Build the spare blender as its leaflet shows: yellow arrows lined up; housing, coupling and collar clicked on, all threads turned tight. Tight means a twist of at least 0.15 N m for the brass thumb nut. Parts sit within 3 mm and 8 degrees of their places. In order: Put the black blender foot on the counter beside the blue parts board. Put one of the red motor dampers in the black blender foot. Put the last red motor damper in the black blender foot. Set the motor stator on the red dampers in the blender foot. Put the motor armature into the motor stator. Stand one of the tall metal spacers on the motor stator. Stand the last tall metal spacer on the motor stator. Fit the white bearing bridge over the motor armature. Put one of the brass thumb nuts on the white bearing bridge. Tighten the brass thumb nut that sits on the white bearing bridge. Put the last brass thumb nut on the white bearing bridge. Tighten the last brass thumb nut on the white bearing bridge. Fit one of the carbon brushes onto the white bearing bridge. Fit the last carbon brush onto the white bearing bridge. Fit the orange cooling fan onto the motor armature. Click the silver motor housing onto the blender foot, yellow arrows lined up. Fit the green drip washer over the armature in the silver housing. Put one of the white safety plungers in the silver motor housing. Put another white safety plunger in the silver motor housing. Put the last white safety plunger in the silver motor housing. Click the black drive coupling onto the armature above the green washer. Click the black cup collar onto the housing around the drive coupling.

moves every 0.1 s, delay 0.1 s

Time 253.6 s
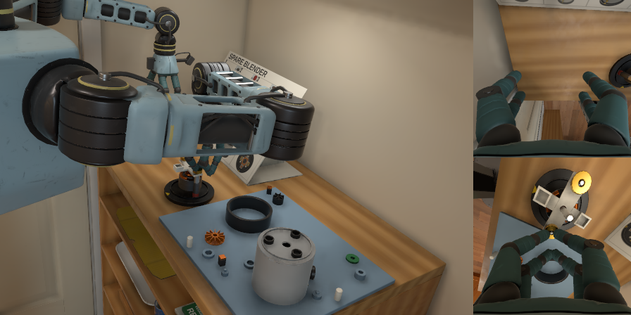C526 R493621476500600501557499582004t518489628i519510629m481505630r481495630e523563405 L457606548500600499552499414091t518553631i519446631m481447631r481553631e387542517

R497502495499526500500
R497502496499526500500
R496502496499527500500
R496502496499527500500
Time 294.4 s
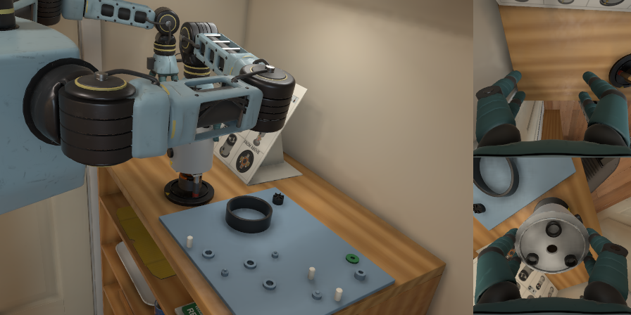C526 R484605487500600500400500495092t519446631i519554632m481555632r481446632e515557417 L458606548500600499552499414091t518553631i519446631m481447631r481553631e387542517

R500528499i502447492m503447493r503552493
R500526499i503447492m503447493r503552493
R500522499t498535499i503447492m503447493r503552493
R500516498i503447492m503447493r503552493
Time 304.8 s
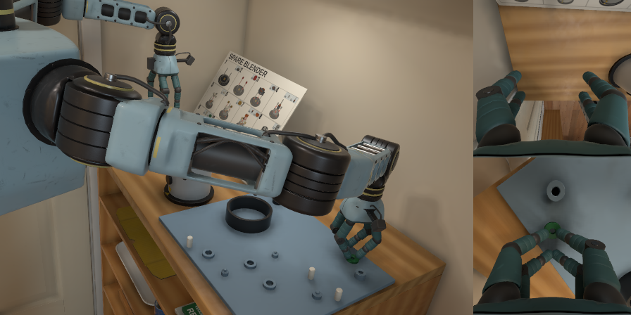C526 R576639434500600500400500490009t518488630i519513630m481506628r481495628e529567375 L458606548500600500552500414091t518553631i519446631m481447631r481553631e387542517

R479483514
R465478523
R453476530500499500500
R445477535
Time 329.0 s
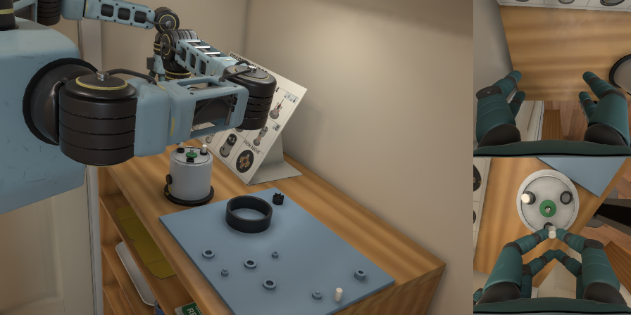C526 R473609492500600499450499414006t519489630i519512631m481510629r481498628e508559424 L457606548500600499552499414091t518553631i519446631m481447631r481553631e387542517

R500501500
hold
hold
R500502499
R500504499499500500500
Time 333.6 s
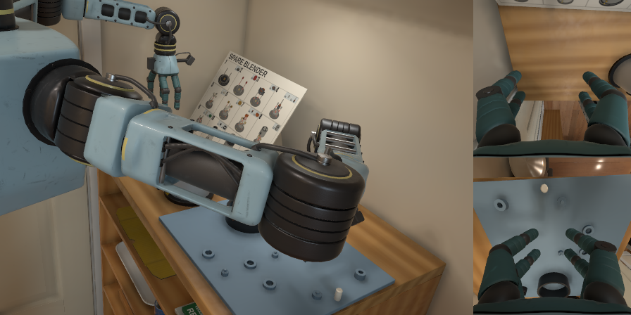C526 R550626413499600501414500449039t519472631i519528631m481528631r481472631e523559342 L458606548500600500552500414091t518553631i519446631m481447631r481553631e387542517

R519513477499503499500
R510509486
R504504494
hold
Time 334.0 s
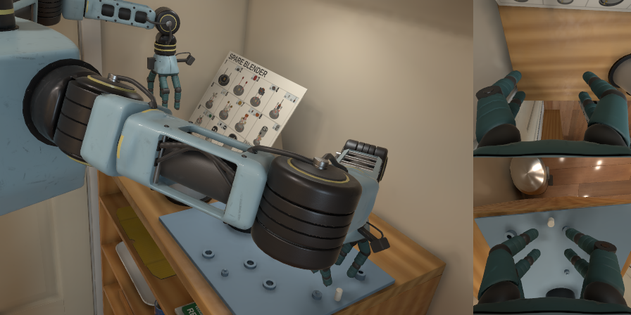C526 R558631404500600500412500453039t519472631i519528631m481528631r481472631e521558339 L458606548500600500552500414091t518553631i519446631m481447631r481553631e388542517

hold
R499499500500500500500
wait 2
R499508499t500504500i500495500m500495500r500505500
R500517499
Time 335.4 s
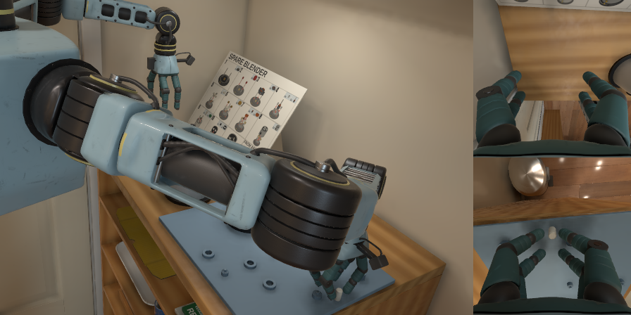C526 R559638404500600500412500453019t519482631i519517631m481517631r481482631e522560340 L458606548500600500552500414091t518553631i519446631m481447631r481553631e388542517

Rt500504500i500495500m500495500r500504500
Rt500504500i500495500m500495500r500504500
Rt500504500i500495500m500495500r500504500
Rt500499500i500500499m500495500r500504500
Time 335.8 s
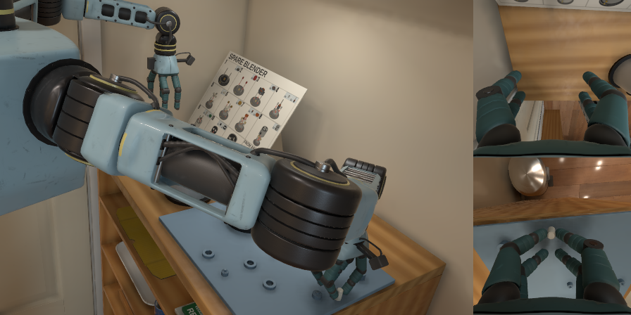C526 R559638404500600500412500453009t519486631i519512632m481511631r481487631e522560340 L458606548500600500552500414091t518553631i519446631m481447631r481553631e388542517

Ri500500499m500495500r500504500
Rm500495500r500504500
Rt500505498i500492497m500495497r500504498
Rt500510497i500485494m500490494r500510495
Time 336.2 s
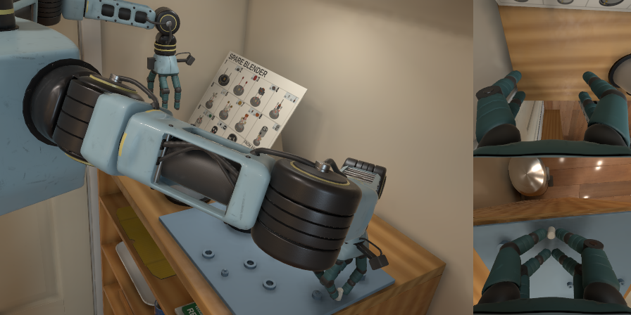C526 R559638404500600500412500453011t519485631i519512631m481506631r481491631e522560340 L458606548500600500552500414091t518553631i519446631m481447631r481553631e388542517

Rt500513495i500481491m500485491r500515492
Ri500482492
Rm500487493
hold
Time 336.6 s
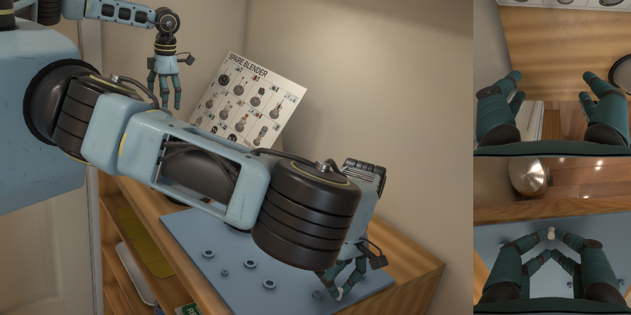C526 R559638404500600500412500453006t519488630i519510630m481504629r481493630e522560340 L458606548500600500552500414091t518553631i519446631m481447631r481553631e388542517

hold
hold
hold
R498498500
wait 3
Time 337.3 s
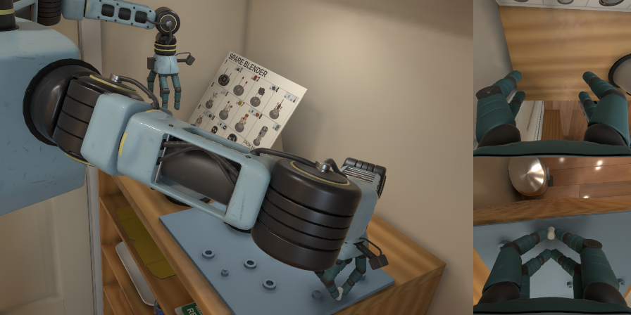C526 R559638404500600500412500453006t519488630i519510631m481504629r481493630e522560340 L458606548500600500552500414091t518553631i519446631m481447631r481553631e388542517

R499495500
R498490500
R496484503
R492481507
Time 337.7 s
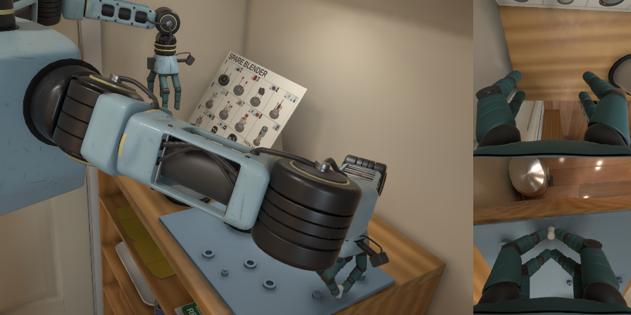C526 R559635404500600500412500453006t519488630i519510631m481504629r481493630e521559340 L458606548500600500552500414091t518553631i519446631m481447631r481553631e388542517

R482480517500499500500
R473481528500498500500
R463482539500496500500e510500516
R457483546500496500500
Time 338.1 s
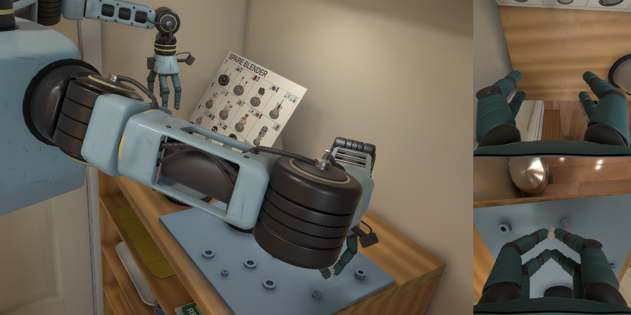C526 R553630410500600500412500452006t519488630i519510631m481504629r481493630e522559340 L458606548500600500552500414091t518553631i519446631m481447631r481553631e388542517

R453483549500495500500
R452483550500495500500
R452483550500494501500
R451484550500494501500
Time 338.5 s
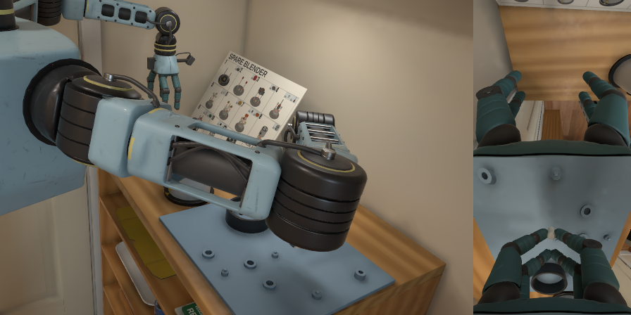C526 R538625425501600500415500447006t519488630i519510631m481504629r481493630e525560348 L458606548500600500552500414091t518553631i519446631m481447631r481553631e388542517

R451484550500494501500
R451484550501494500500e511502550
R452483550501494500500e509499553
R452484550501494500500
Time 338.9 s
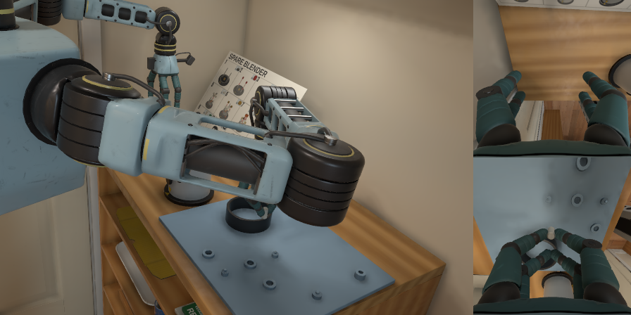C526 R520619443500600500419500441006t519488630i519510631m481504629r481493630e530561367 L458606548500600500552500414091t518553631i519446631m481447631r481553631e388542517

R452484550501494500500
R452484550500494500500
R451483550500494500500
R452483550500494500500
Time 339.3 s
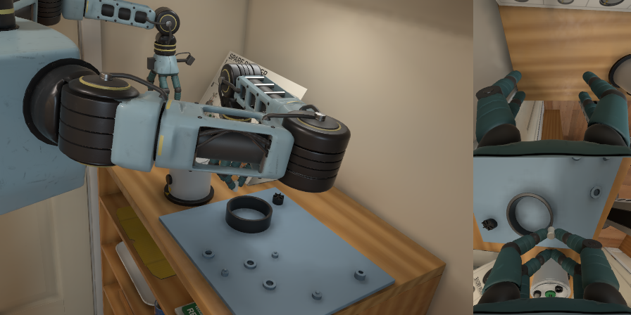C526 R506615457500600499423500436006t519488630i519510631m481504629r481493630e530561381 L458606548500600500552500414091t518553631i519446631m481447631r481553631e387542517

R452484549501495500500
R453485548501495501500
R458487543501496501500
R464490536501497500500
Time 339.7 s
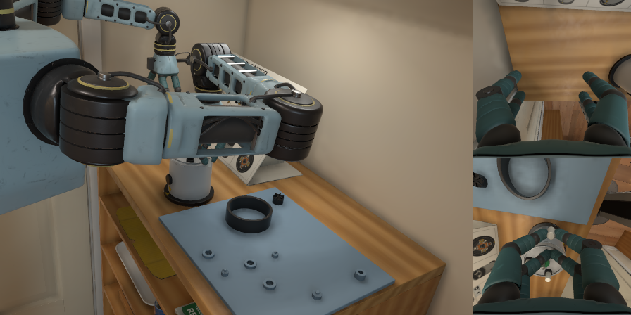C526 R490610473500600499427499432006t519488630i519510631m481504629r481493630e524560402 L458606548500600500552500414091t518553631i519446631m481447631r481553631e387542517

R473498526
R482504517
R490505509501499500500
hold
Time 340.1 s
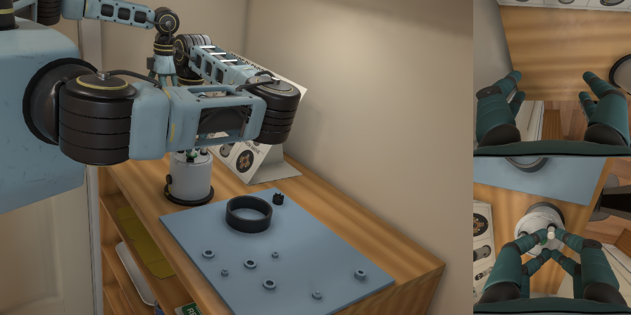C526 R481609481500600499428500430006t519488630i519510631m481504629r481493630e518560413 L457606548500600499552499414091t518553631i519446631m481447631r481553631e387542517

hold
hold
R500500499501500500500
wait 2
R500501498
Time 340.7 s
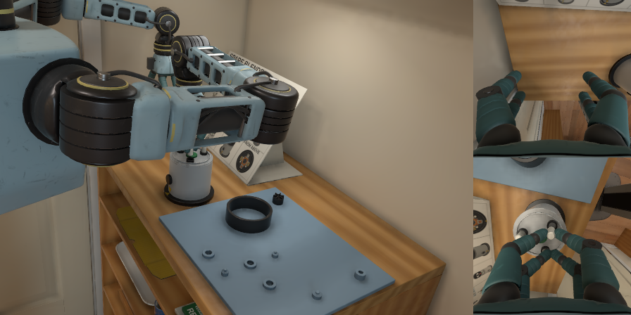C526 R481610482500600500429500430006t519488630i519510631m481504629r481493630e517560415 L458606548500600499552499414091t518553631i519446631m481447631r481553631e387542517

R500503497
R500506497500500501500i500481491
R500507497
R500508498
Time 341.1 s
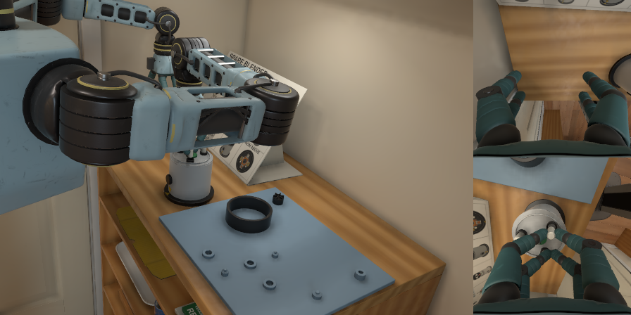C526 R481611482500600500429500430006t519488630i519510631m481504629r481493630e517561414 L458606548500600499552499414091t518553631i519446631m481447631r481553631e387542517

R500507498
R500505499
hold
hold
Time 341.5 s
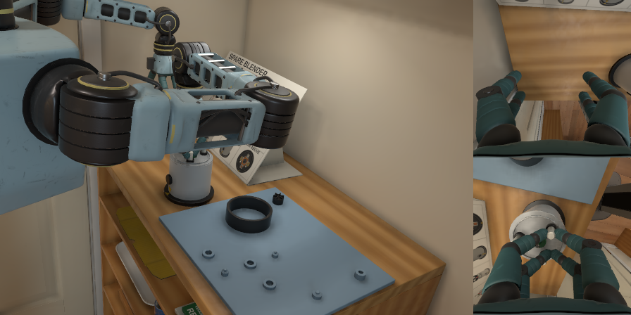C526 R481613481499600500429500430006t519488630i519510631m481504629r481493630e517562414 L458606548500600500552499414091t518553631i519446631m481447631r481553631e387542517

hold
hold
hold
hold
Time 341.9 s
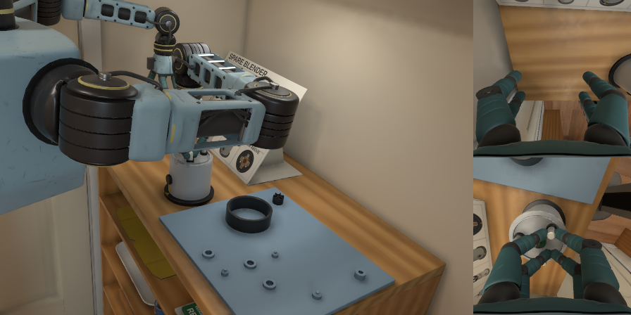C526 R481613481499600500429500430006t519488630i519510631m481504629r481493630e517562414 L458606548500600499551499414091t518553631i519446631m481447631r481553631e387542517

R500500498
hold
hold
R500500498
hold
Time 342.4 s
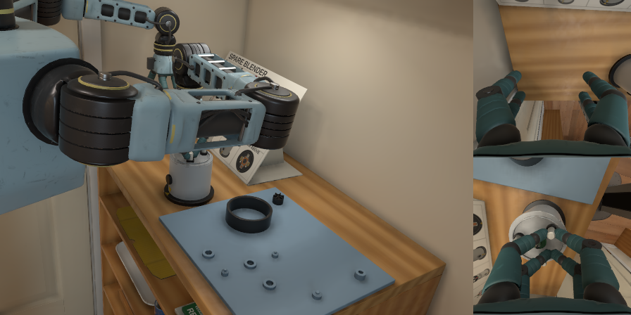C526 R481614481499600500429500430006t519488630i519510631m481504629r481493630e517562414 L458606548500600499552499414091t518553631i519446631m481447631r481553631e387542517

hold
R500499498t500505498i500490496m500493497r500507497
R500498499t499500500i500500499m500501500r500501500
Rt500498500i500502500m500502500r500498500
R501497500t500496500i500504500m500504500r500496500
R501494499t500489500i500511500m500514500r500488500
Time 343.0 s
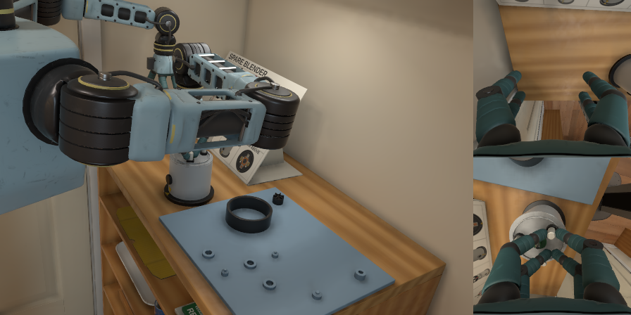C526 R481613481499600500429500430011t519485631i519513631m481506630r481491630e517562414 L458606548500600499552499414091t518553631i519446631m481447631r481553631e387542517

R501490499t500477500i500523500m500527501r500476501
R505484499t500479500i500524500m500529501r500474501
R512480499500498500500t500486500r500480501
R526483498500496500500m500512500
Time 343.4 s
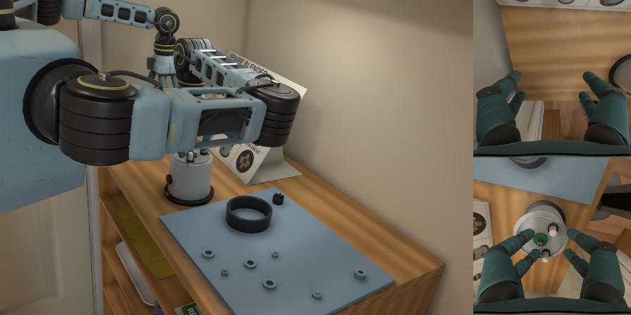C526 R482610482499600500429500430052t519464631i519533631m481531631r481469631e518561413 L458606548500600499552499414091t518553631i519446631m481447631r481553631e387542517

R541492497500492500500
R554504496500488500500
R563515496500485500500
R567525496500482500500r500499500
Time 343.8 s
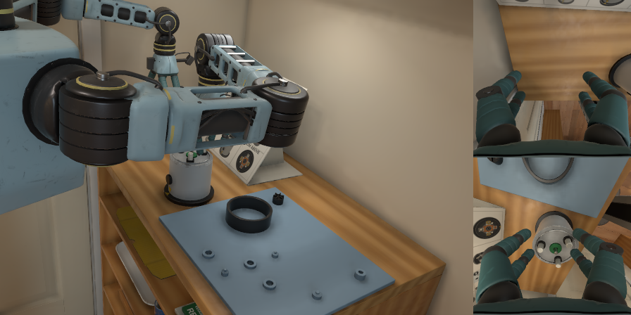C526 R498609482499600500438499422061t519461631i519538631m481538631r481462631e521559408 L458606548500600499552499414091t518553631i519446631m481447631r481553631e387542517

R567531496501480499500
R566535496501479499500
R565536496501480498500
R560535496501483499500
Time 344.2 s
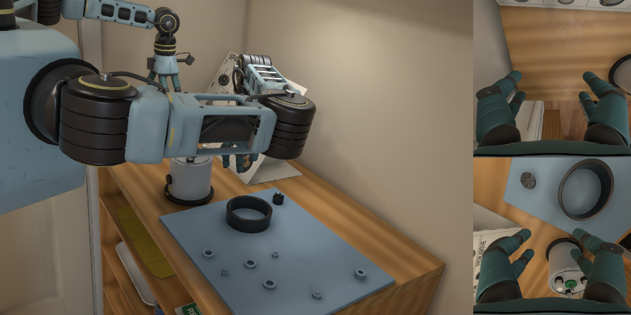C526 R517618482498600500454499411061t519461631i519539631m481539631r481462631e522562405 L458606548500600500552499414091t518553631i519446631m481447631r481553631e387542517

R553533497501486498500
R540529497501490498500
R527524498501493498500
R515515498
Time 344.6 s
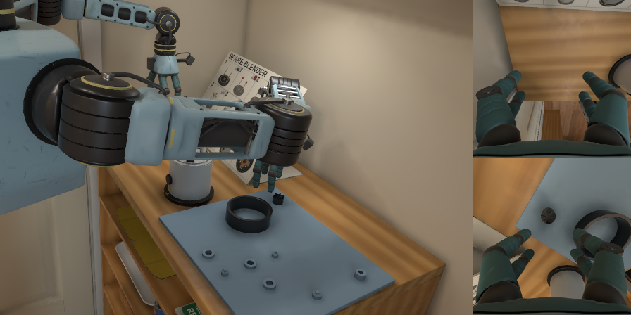C526 R534628482499600500468499405061t519461631i519539631m481539631r481462631e521565406 L458606548500600500552500414091t518553631i519446631m481447631r481553631e387542517

hold
hold
hold
hold
R500506500500500500500t500505500i500495500m500495500r500505500
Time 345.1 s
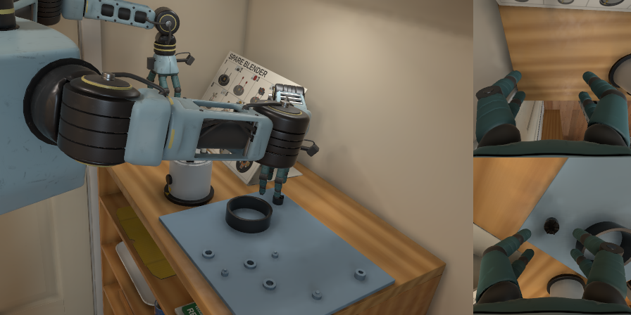C526 R536631482500600500471500404061t519461631i519539631m481539631r481462631e521567407 L458606548500600500552499414091t518553631i519446631m481447631r481553631e387542517

R499512500
R499518500t500505500i500495500m500495500
R499519499t500505500i500495500m500495500r500505500
R499516498t500505500i500495500m500495500r500505500
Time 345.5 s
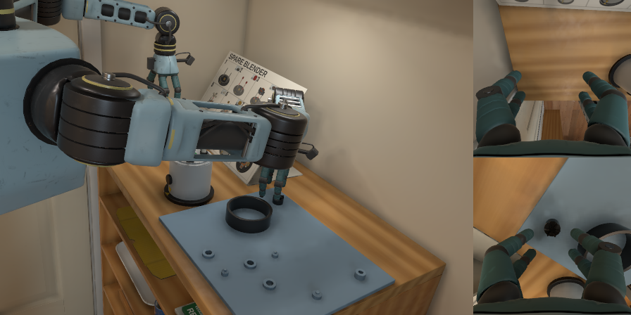C526 R537635482500600500471500404051t519466631i519534631m481534631r481466631e520569408 L458606548500600500552499414091t518553631i519446631m481447631r481553631e387542517

R499512498t500505500i500495500m500495500r500505500
R499506499t500505500i500495500m500495500r500506500
Rt500505500i500495500m500495500r500506500
Rt500505500i500495500m500495500r500506500
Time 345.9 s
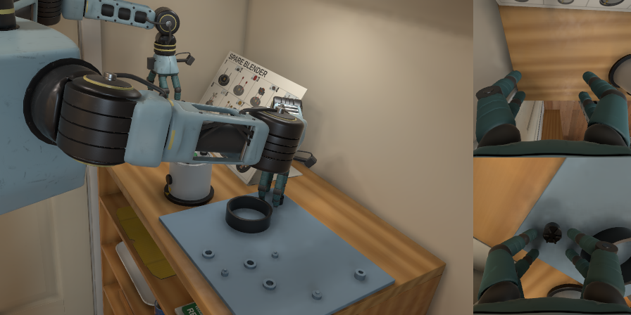C526 R537639482500600500471500404040t519473631i519529631m481529631r481472632e519570408 L458606548500600500552499414091t518553631i519446631m481447631r481553631e387542517

Rt500505500i500495500m500495500r500506500
Rt500505500i500495500m500495500r500506500
Rt500505500i500495500m500495500r500506500
Rt500505500i500495500m500495500r500506500
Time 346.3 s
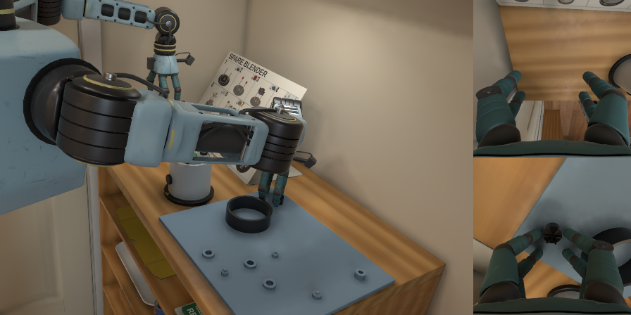C526 R537639482500600500471500404030t519478631i519524631m481524631r481478632e519570408 L458606548500600500552499414091t518553631i519446631m481447631r481553631e387542517

Rt500505500i500495500m500495500r500506500
Rt500499500i500500499m500495500r500506500
Rm500495500r500506500
Rm500495500r500506500
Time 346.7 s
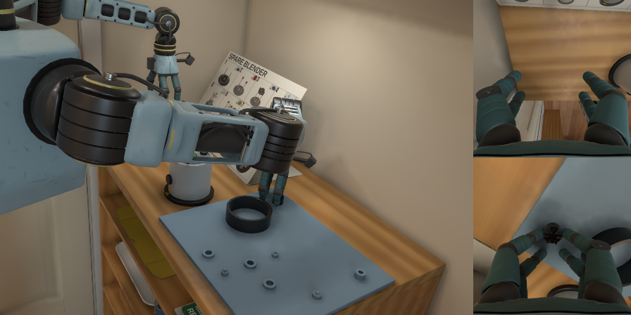C526 R537639482500600500471500404026t519480631i519522631m481517631r481485632e519570408 L458606548500600500552499414091t518553631i519446631m481447631r481553631e387542517

Rm500495500r500506500
Ri500501501m500495500r500506500
Rm500495500r500506500
Rm500495500
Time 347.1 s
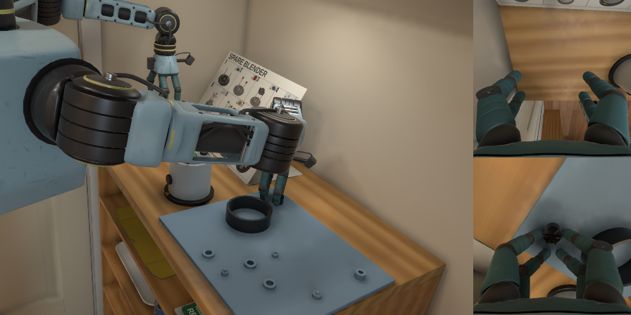C526 R537639482500600500471500404027t519479631i519523631m481512631r481492632e519570408 L458606548500600500552499414091t518553631i519446631m481447631r481553631e387542517

Rm500495500
Rm500495500
Rt500504499i500493498m500495498r500507497
Rt500510497i500484495m500487493r500515492
Rt500505500i500494499m500496499r500502499
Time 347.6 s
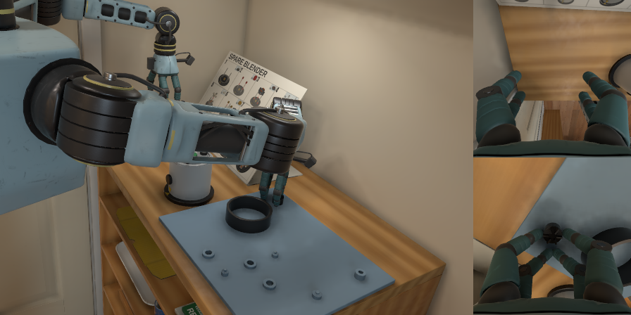C526 R537639482500600500471500404025t519480631i519521631m481508631r481495632e519570408 L458606548500600500552499414091t518553631i519446631m481447631r481553631e387542517

Rt500504499i500493498m500491497r500509496
Rt500509497i500484495m500483492r500517492
Rt500514494i500477491m500477487r500524486
hold
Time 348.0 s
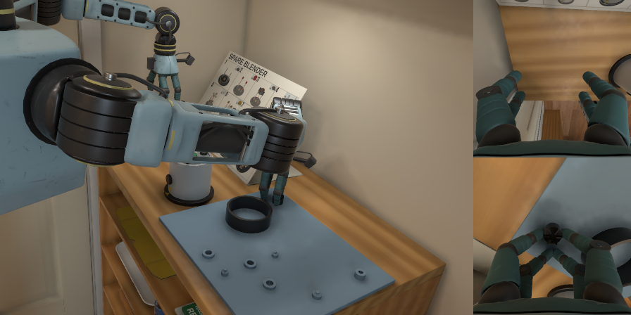C526 R537639482500600500471500404022t519482631i519520631m481507631r481496631e519570408 L458606548500600500552499414091t518553631i519446631m481447631r481553631e387542517

Rt500514494i500477490m500476486
Rt500513495i500476490r500523486
hold
hold
R499489499
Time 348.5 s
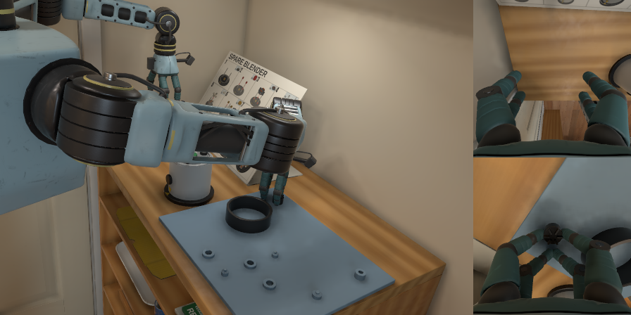C526 R537639482500600500471500404021t519483630i519520631m481506631r481496631e519570408 L458606548500600500552499414091t518553631i519446631m481447631r481553631e387542517

R498479499
R491468499500497500500
R482462500500494500500
R467459501500488500500
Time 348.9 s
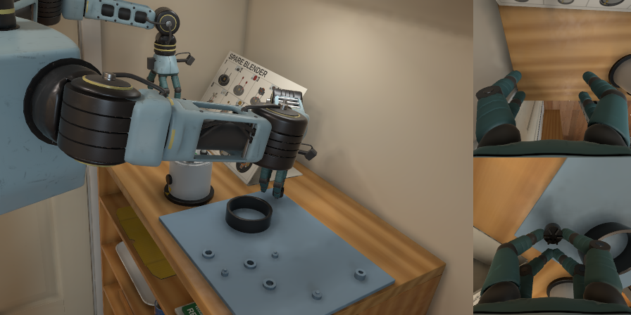C526 R535633482500600500472500404021t519483630i519520631m481506631r481496631e520568407 L458606548500600499552499414091t518553631i519446631m481447631r481553631e387542517

R454458502500481500500
R443459503499475500500
R438460503499471500500
R435462504499468501500
